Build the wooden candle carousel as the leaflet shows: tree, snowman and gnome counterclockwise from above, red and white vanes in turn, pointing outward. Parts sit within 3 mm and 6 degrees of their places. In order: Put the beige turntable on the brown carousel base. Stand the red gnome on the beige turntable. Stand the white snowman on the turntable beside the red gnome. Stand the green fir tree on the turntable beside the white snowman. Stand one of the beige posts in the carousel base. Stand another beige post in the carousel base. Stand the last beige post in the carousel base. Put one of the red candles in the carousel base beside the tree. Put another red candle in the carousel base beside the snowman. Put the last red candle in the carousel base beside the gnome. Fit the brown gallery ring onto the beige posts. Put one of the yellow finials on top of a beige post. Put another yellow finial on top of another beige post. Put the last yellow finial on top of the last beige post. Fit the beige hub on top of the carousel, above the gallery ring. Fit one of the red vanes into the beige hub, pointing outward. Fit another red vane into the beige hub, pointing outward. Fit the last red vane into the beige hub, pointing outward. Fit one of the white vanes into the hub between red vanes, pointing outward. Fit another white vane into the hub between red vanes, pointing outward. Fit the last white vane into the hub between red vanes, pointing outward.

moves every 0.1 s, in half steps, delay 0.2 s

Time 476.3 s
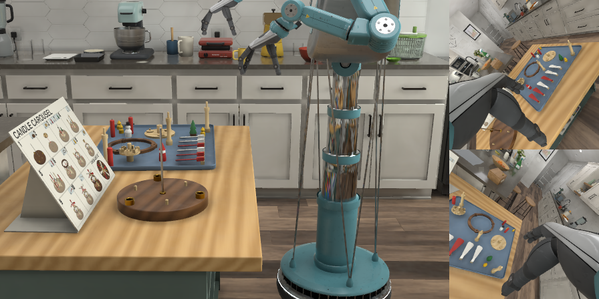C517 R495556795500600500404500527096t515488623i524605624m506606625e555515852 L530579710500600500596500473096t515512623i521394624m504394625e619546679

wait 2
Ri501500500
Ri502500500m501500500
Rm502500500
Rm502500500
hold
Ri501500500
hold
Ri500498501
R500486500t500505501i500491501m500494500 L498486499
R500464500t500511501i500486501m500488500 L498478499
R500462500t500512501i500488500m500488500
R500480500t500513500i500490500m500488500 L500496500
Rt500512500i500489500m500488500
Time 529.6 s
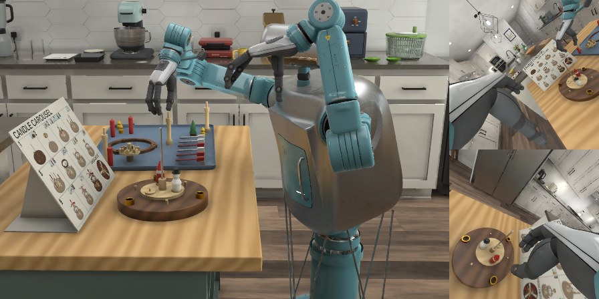C517 R453596653500600499449499414040t515519624i524574625m507575625e473584737 L518565562474597503596526488096t515512623i521394624m504394625e566590531

R451522617
R451522617
R449522616
R452522618
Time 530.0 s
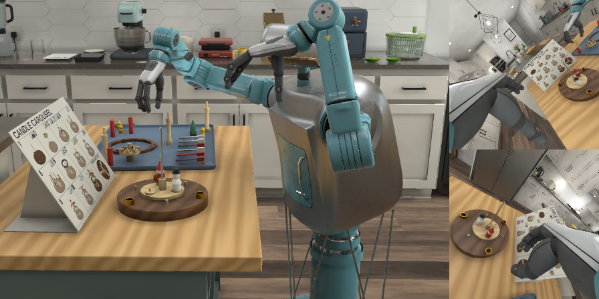C517 R442601678500600499449500414040t515519624i524574625m507575625e479590755 L518565562474597503596526488096t515512623i521394624m504394625e566590531

R459522622
R470522623
R479524623
R492524624e553510553
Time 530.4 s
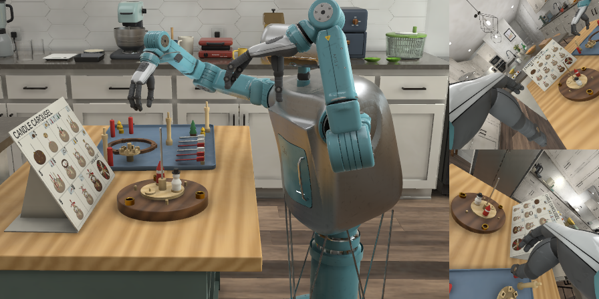C517 R433606704500600499449500414040t515519624i524574625m507575625e487595768 L518565562474597503596526488096t515512623i521394624m504394625e566590531

R506524625e561502555
R519522625
R532522623
R544522618
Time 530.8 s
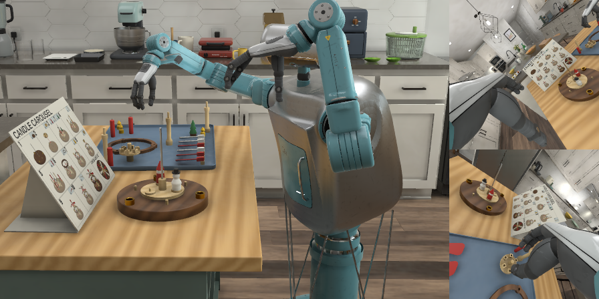C517 R433611731500600499449500414040t515519624i524574625m507575625e500597779 L518565562474597503596526488096t515512623i521394624m504394625e566590531

R553522614
R558522613
R561520612
R562522610
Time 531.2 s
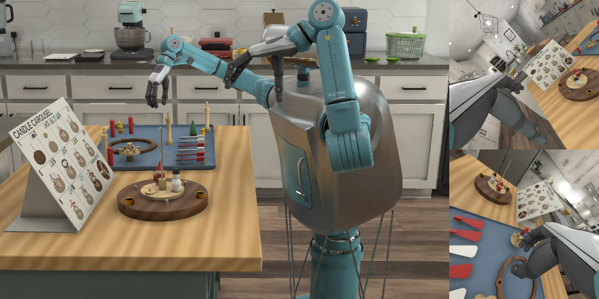C517 R444616756500600500449499414040t515519624i524574625m507575625e517597788 L518565562474597503596526488096t515512623i521394624m504394625e566590531

R562522610
R560524609
R559526607
R554532599500500500500
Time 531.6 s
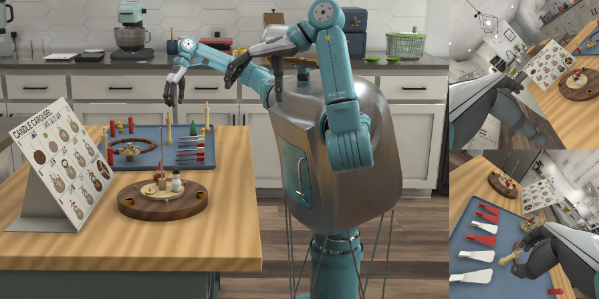C517 R455620777500600499449499414040t515519624i524574625m507575625e528597792 L518565562474597503596526488096t515512623i521394624m504394625e566590531

R548536586
R535544561
R516552532
R505552512
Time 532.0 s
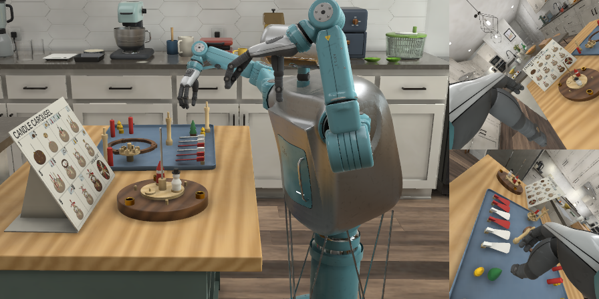C517 R467628798500600499449499414040t515519624i524574625m507575625e538597793 L518565562474597503596526488096t515512623i521394624m504394625e566590531

R501542503
R500526500
hold
hold
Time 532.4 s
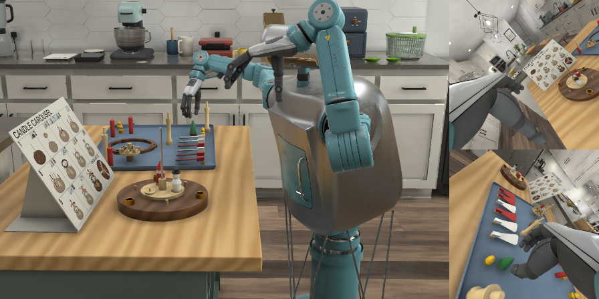C517 R467637800500600499449499414040t515519624i524574625m507575625e540598793 L518565562474597503596526488096t515512623i521394624m504394625e566590531

R501500498
hold
R500500500
R500510500
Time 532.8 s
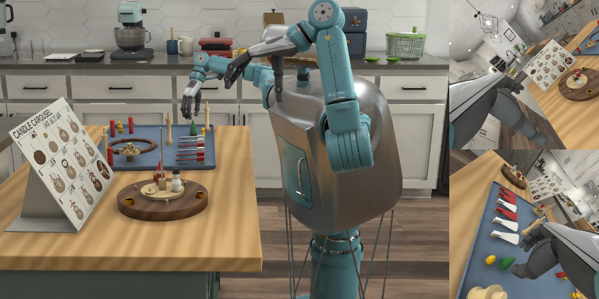C517 R467637800500600500449500414040t515519624i524574625m507575625e540598794 L518565562474597503596526488096t515512623i521394624m504394625e566590531

R503530499
R504546497
R503554499
R500550500
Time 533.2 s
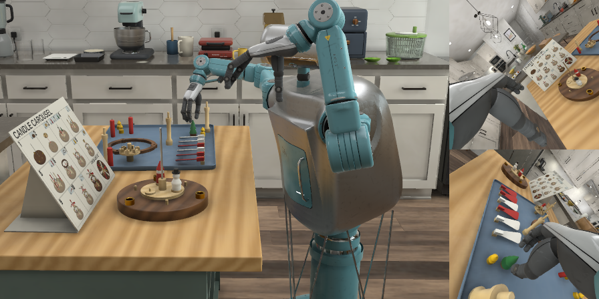C517 R468642800500600499449500414040t515519624i524574625m507575625e540598794 L518565562474597503596526488096t515512623i521394624m504394625e566590531

R500538500
R500522500
hold
R500502500
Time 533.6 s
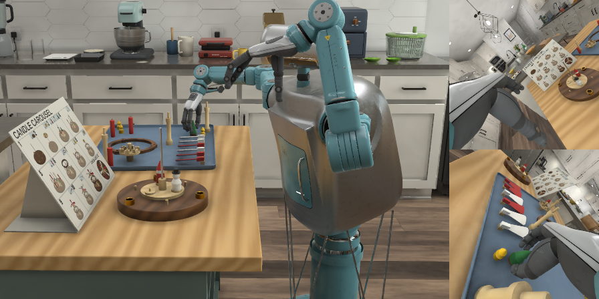C517 R468651799500600499449500414040t515519624i524574625m507575625e541599794 L518565562474597503596526488096t515512623i521394624m504394625e566590531

hold
R500500500
Rt500505500i500495500m500495500
hold
Rt500505500i500495500m500495500
Rt500504500i500495500m500495500
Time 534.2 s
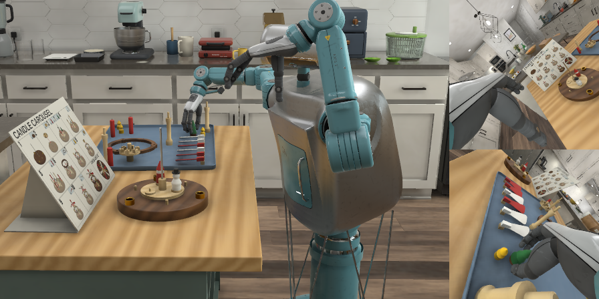C517 R468651799500600499449499414035t515522624i524572625m507572625e541599794 L518565562474597503596526488096t515512623i521394624m504394625e566590531

Rt500504500i500495500m500495500
Rt500504500i500495500m500495500
Rt500505500i500495500m500495500
Rt500505500i500495500m500495500
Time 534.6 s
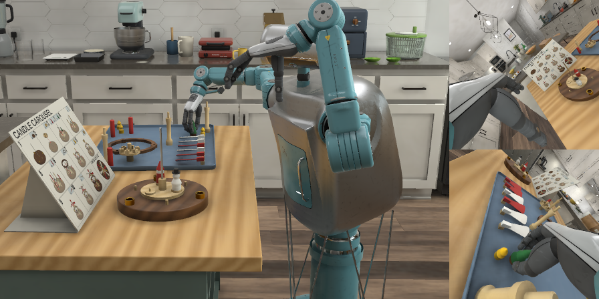C517 R468651799500600499449499414024t515527624i524566625m507566625e541599794 L518565562474597503596526488096t515512623i521394624m504394625e566590531

Rt500502500i500495500m500497500
Rt500503499i500499499m499498499
Rt501509498i499497499m499496498
Rt501514496i499496498m499494497
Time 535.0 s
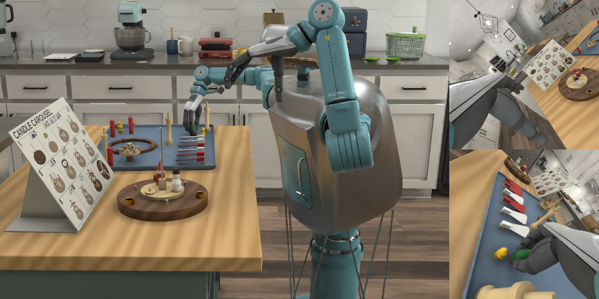C517 R468651799500600499449499414018t515529625i524561626m507562626e541599794 L518565562474597503596526488096t515512623i521394624m504394625e566590531

R500488500t501514496i499494498
R500464500t501514496i499493498m500492497
R500434500t501513496
R500410500
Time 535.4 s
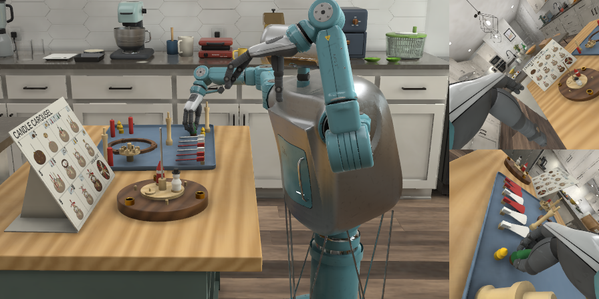C517 R468651799500600499449499414016t515531624i524561625m506563626e541599794 L518565562474597503596526488096t515512623i521394624m504394625e566590531

R495394493
R487384482501498498500
R473392458501496498500e454494497
R454416426500494500500e444502494
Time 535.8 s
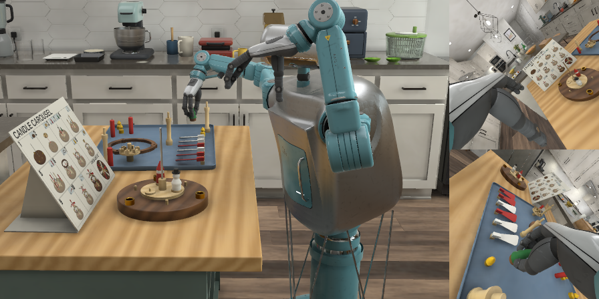C517 R468633799500600500449499414016t515531624i524561625m506563626e540596793 L518565562474597503596526488096t515512623i521394624m504394625e566590531

R441444405500492500500
R434470392501492498500
R430484387500490500500
R430494387497490501500
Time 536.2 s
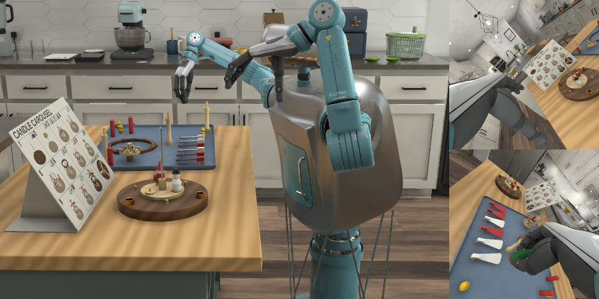C517 R459614785500600500453500412016t515531624i524561625m506563626e529596792 L518566562474597503596526488096t515512623i521394624m504394625e566590531

R431500386497490501500
R435504383500490500500
R443502381499488502500
R451502379499488502500e431502459
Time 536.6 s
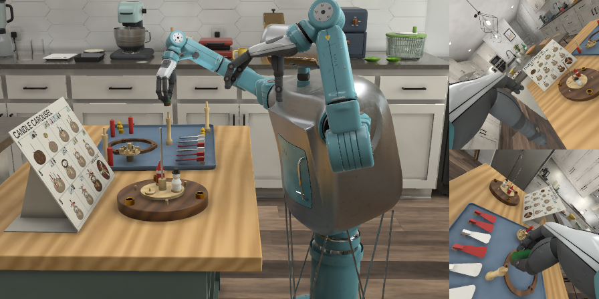C517 R443612757501600500460500408015t515531624i524560625m506563626e509598785 L518565562474597503596526488096t515512623i521394624m504394625e566590531

R459502376499490502500e435496457
R468502372499488502500t500511497i499495498
R479504369500488500500m500491496
R491504369500488500500t500508498i499497499m500493497
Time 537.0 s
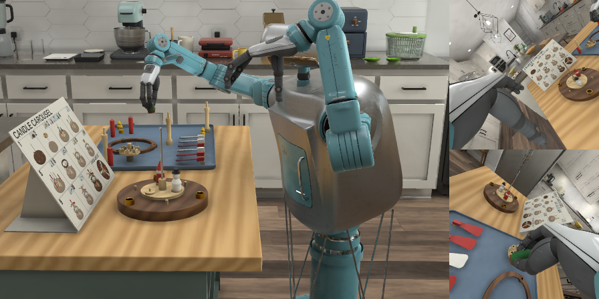C517 R434613734500600500467500406015t515532624i524560625m506563626e498598778 L518565562474597503596526488096t515512623i521394624m504394625e566590531

R502502370499488502500
R512502369497488501500t500510497i499496499m500492497
R518502370497488501500e458496444
R520502369500488500500e461492439
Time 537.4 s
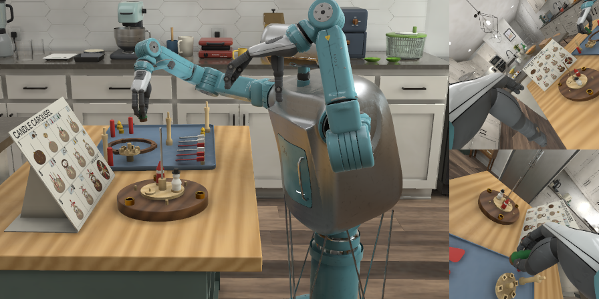C517 R432613703500600501477501403016t515531624i524560625m506563626e483599763 L518565562474597503596526488096t515512623i521394624m504394625e566590531

R522502370500490500500t500511497
R525502370497490501500t500512497i499495499m499491496
R524502371497490501500
R522502370500490500500
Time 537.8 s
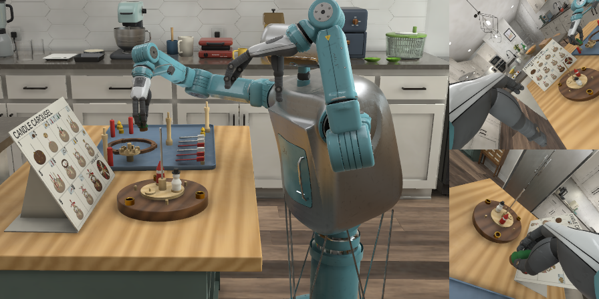C517 R437614675501600501485501401015t515531624i524560625m507563626e474598748 L518565562474597503596526488096t515512623i521394624m504394625e567590531

R522504370500490500500e475486406
R525506370499490502500
R523510373497492501500
R522520375497492501500
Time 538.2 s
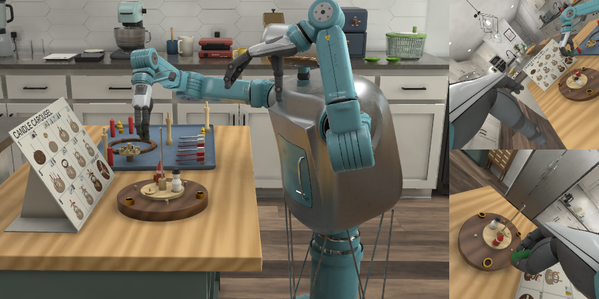C517 R443615647501600501492501400015t515531624i524560625m506563626e469595727 L518565562474597503596526488096t515512623i521394624m504394625e566590531

R519536392499494502500
R515556419499496502500
R509566452500496500500e503528470
R501568482e500530496
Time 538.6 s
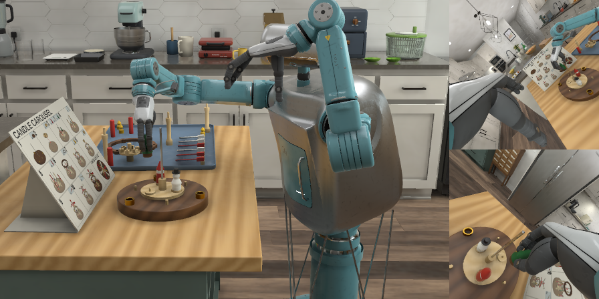C517 R447619624500600500497500400015t515531624i524560625m506563626e469596711 L518565562474597503596526488096t515512623i521394624m504394625e566590531

R499560497
R499546502
R499528502
hold
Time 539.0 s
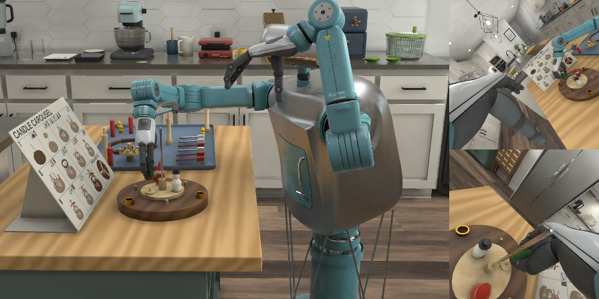C517 R449634618501600501499501400015t515531624i524560625m506563626e469603707 L518565562474597503596526488096t515512623i521394624m504394625e566590531

hold
hold
R502500501496500503500
R503502502493500505500
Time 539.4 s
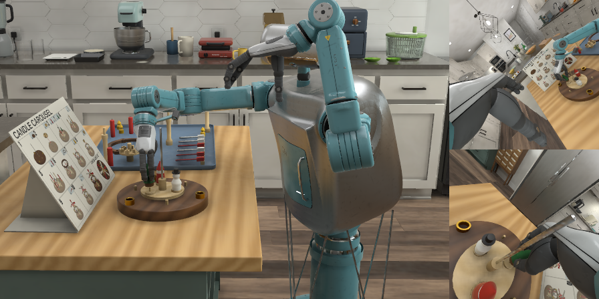C517 R448636618500600500499500400015t515531624i524560625m506563626e469604708 L518565562474597503596526488096t515512623i521394624m504394625e566590531

R504504505492502507500
R503504506491502509500
R504506505492500507500
R502506501
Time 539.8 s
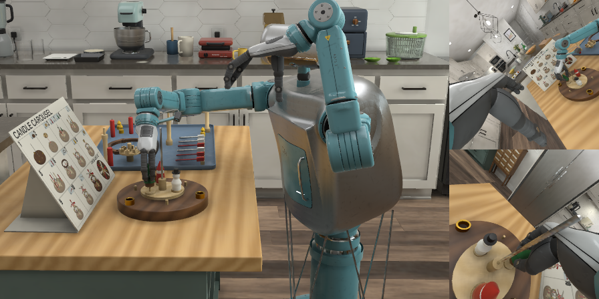C517 R449637619497600496498496400015t515531624i524560625m506563626e469606711 L518565562474597503596526488096t515512623i521394624m504394625e566590531

R501508498
R501510498
R500510500
R500510500
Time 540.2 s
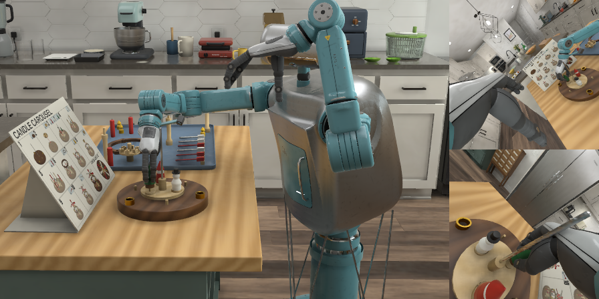C517 R449638619494600492499492400015t514531624i524560625m506563626e469608714 L518565562474597503596526488096t515512623i521394624m504394625e566590531

R500510500
R500510500
R500508500
hold
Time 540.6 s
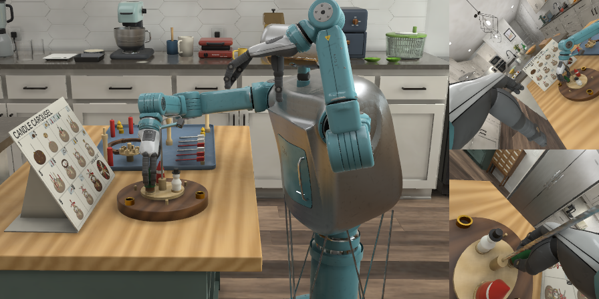C517 R449640619495600492499492400015t514531624i524560625m506563626e469609714 L518565562474597503596526488096t515512623i521394624m504394625e566590531

hold
Rt501506498i499497499m500495498
Rt501500500i500499500m500499500
Rt500499500i500501500m500501500
Rt500499500i500502500m500502500
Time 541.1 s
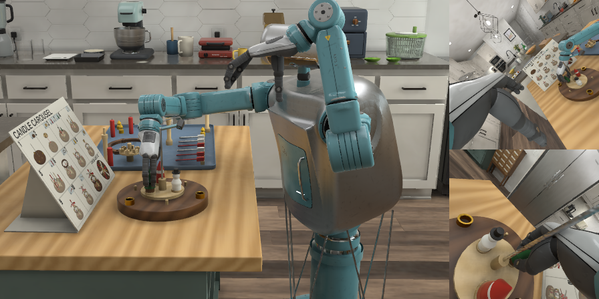C517 R449641619495600492499492400016t515530624i524560625m506563626e469609714 L518565562474597503596526488096t515512623i521394624m504394625e566590531

Rt500498500i500503500m500503500
Rt500497500i500503500m500503500
Rt500491500i500510500m500508500
Rt500488500i500511500m500509499
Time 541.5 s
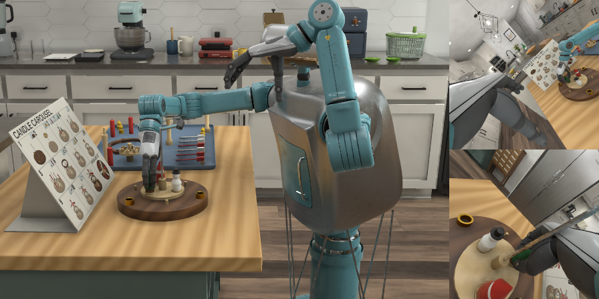C517 R449641619495600493499493400022t514528624i524563625m506566626e469609714 L518565562474597503596526488096t515512623i521394624m504394625e566590531

Rt501488500
hold
Rt501495499
Rt501498499
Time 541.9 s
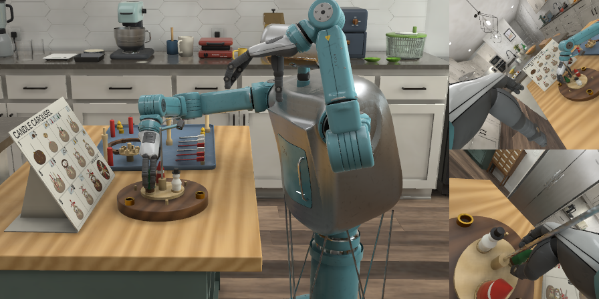C517 R449641619494600493499492400043t515516624i524574626m506574625e469609714 L518565562474597503596526488096t515512623i521394624m504394625e566590531

R502486501t500500499
R502462501t500502500
R502434501t500503501
R502410501t500503501e499446490
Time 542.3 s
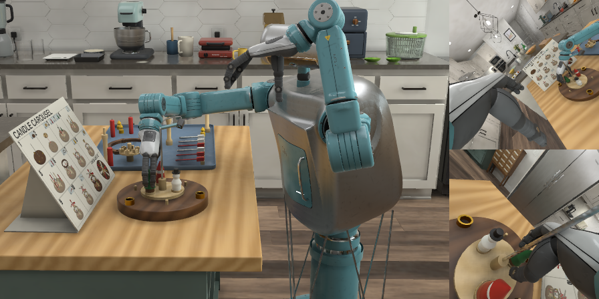C517 R449639619494600493499493400046t516514623i524574626m506575625e469609714 L518565562474597503596526488096t515512623i521394624m504394625e566590531

R499398518t500503501
R493396544
R486418579503500499500t499502500m500499500
R479448607t499502500
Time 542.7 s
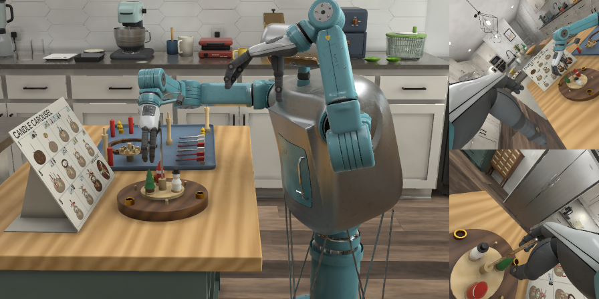C517 R449617623494600492499492400042t516517625i524574626m506575625e469597715 L518565562474597503596526488096t515512623i521394624m504394625e567590531

R476474624e507496593
R475492630501500498500t500501500e512504596
R474500632504500497500e521510594
R474504632e526512588
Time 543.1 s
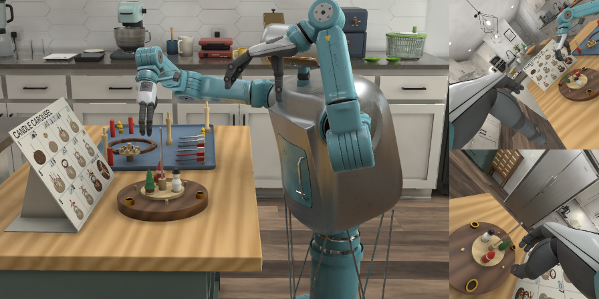C517 R444609648494600493499493400040t515519625i524574626m506574625e470595733 L518565562474597503596526488096t515512623i521394624m504394625e566590531

R475506630504500497500e530512581
R475508630e531508572
R477508631505500496500e534506567
R479506632e535504561
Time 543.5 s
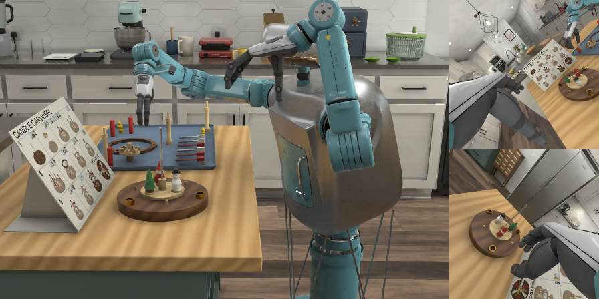C517 R439610673495600495499495400040t515519625i524574626m506574625e474597747 L518565562474597503596526488096t515512623i521394624m504394625e566590531

R483504633504500497500e537500557
R488506631
R496506631504500497500
R505506631
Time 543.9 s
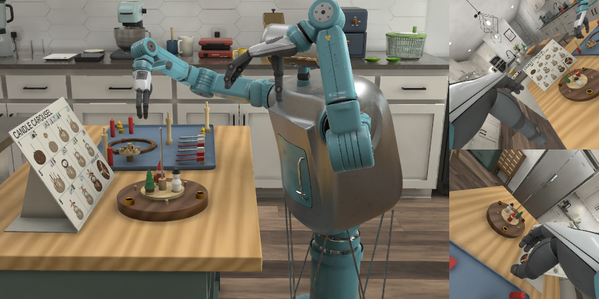C517 R434611704497600497499497400040t515519625i524574626m506574625e484598764 L518565562474597503596526488096t515512623i521394624m504394625e566590531

R514504631504500497500
R521504631
R527506628504500497500
R536504623
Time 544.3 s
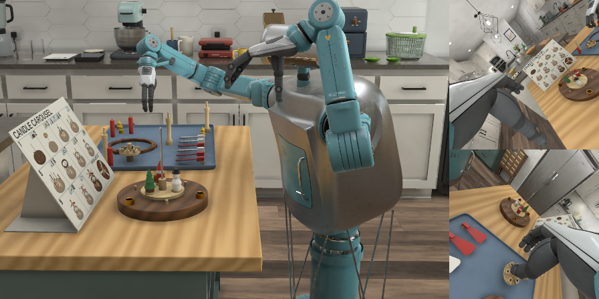C517 R436612729498600498499498400040t515519625i524574626m506574625e491599772 L518565562474597503596526488096t515512623i521394624m504394625e566590531

R538506616
R536506603503500499500
R530512586
R522518567504500497500
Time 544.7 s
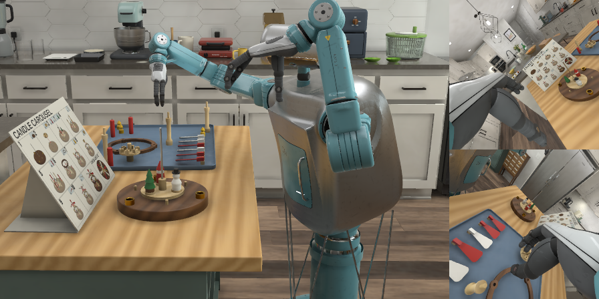C517 R444614758499600499499499400040t515519625i524574626m506574625e503598781 L518565562474597503596526488096t515512623i521394624m504394625e566590531

R515524543
R505528519
R501524503
hold
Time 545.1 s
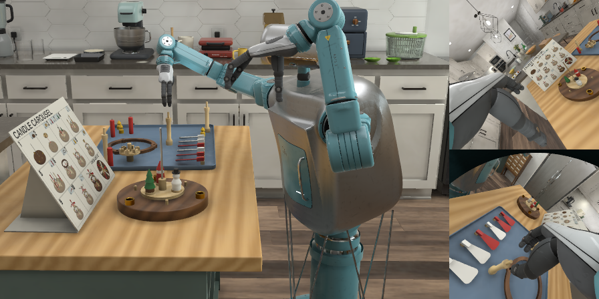C517 R447618768500600500499500400040t515519625i524574626m506574625e507599784 L518565562474597503596526488096t515512623i521394624m504394625e566590531

hold
R500500500
hold
R498510499t500502500i500498500
R498528499t501507499i499496500m500497500
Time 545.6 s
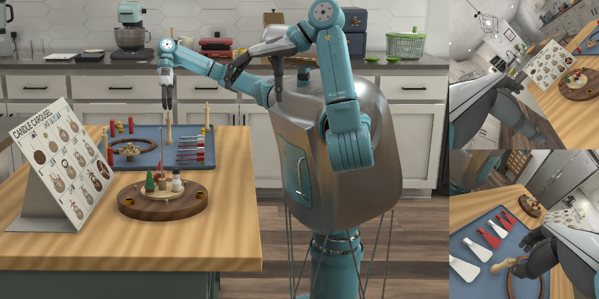C517 R447620768500600500499500400040t515519625i524574626m506574625e507599784 L518565562474597503596526488096t515512623i521394624m504394625e566590531

R497544501t500502500i500499500m500499500
R499552502m500499500
R500546500497500501500i500501500
R500534500
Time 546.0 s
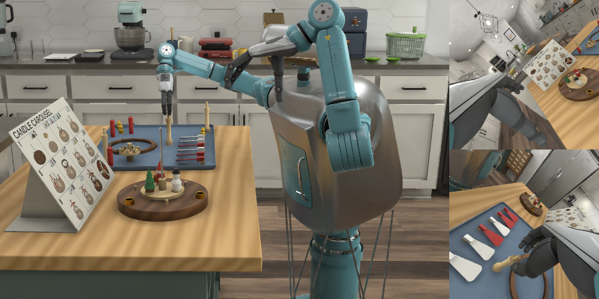C517 R447628768500600501499501400035t515522624i524572626m506572625e510599786 L518565562474597503596526488096t515512623i521394624m504394625e566590531

R500520500500500500500
R500508500
R500502500
hold
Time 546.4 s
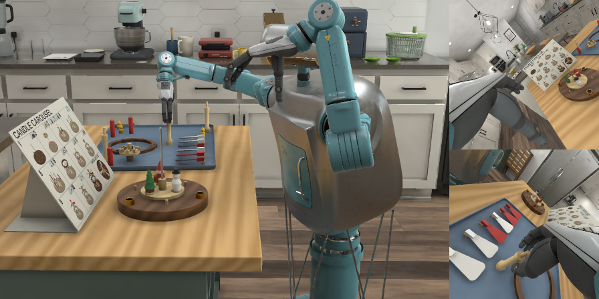C517 R447633768500600500499500400036t515522625i524573626m506572625e511600786 L518565562474597503596526488096t515512623i521394624m504394625e566590531

hold
Rt500506500i500495500m500495500
hold
Ri500494500m500495500
Rt500505500i500494500m500495500
Rt500505500i500494500m500495500
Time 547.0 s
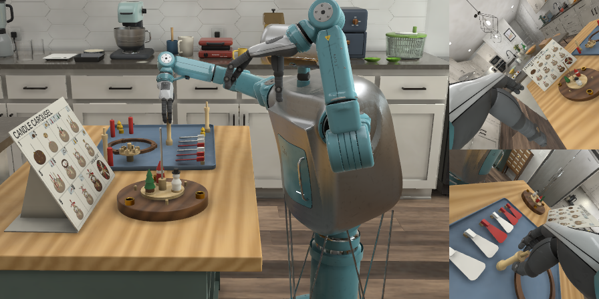C517 R447633768500600500499500400028t515526625i524569626m506569625e511600786 L518565562474597503596526488096t515512623i521394624m504394625e566590531

Ri500494500m500495500
Rt500505500i500494500m500495500
Rt500500499i500499499m500495500
Rt500503499i500497499m501500500
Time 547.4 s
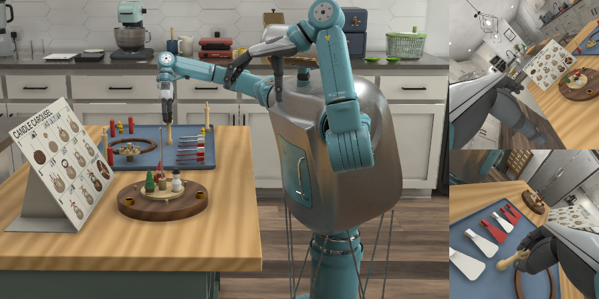C517 R447633768500600500499500400018t515530625i524563626m506563625e511600786 L518565562474597503596526488096t515512623i521394624m504394625e566590531

Rt501509498i499495499m500499499
Rt501514497i499493499m500497498
Rt501516495i499492497m499494497
R500488500t501514496
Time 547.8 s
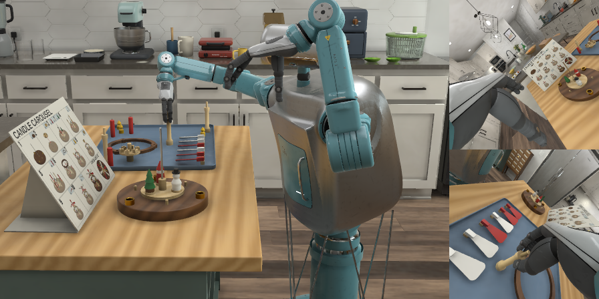C517 R447633768500600500499500400016t515530625i524561626m507562625e511600786 L518565562474597503596526488096t515512623i521394624m504394625e566590531

R500464500t502514496i498491497m500493497
R494442485
R485432462500502500500
R473442430500504500500e461492480
